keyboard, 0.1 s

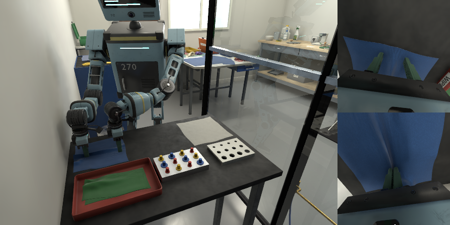R -417 616 779, 0 100 0, 34 0 -94, 2. L -270 614 839, 0 100 2, 36 1 -93, 56. Base. Camera 629, -1 45 89, 100 2 0

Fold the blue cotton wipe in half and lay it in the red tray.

L> f1
